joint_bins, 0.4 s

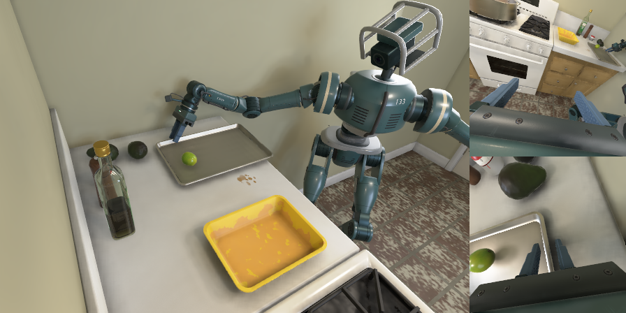R joints 12 66 37 66 -130 85 7, 382 -768 21, 50 -27 -82, -69 -69 -19, 30. L joints -21 59 66 113 -57 89 -30, 331 404 161, 57 -70 -43, -75 -66 9, 110. Torso joints 312. Camera 1249 -356 659, -78 -15 -60, -24 97 8

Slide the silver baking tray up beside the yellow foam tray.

130 129 124 125 129 127 128 0 128 128 128 128 128 128 128 255 128
